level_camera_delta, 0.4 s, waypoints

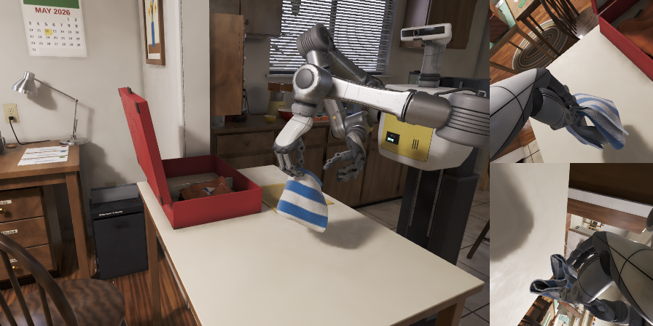R 286 321 951, -83 46 -32, 43 15 -89, 47, tips 13 19 134, 25 82 135, 6 82 135, -11 83 132. L 148 274 829, 38 91 18, 82 -42 39, 2, tips 17 -41 135, 25 -60 136, 7 -59 135, -11 -54 132. Base. Camera 522, 1 30 95, 100 -3 0

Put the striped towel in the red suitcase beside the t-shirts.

R422520460512482546500t500500500i500500500m500500500r500500500 L494496501500495500498t503472488i497516493m499507497r500500500 B500500500
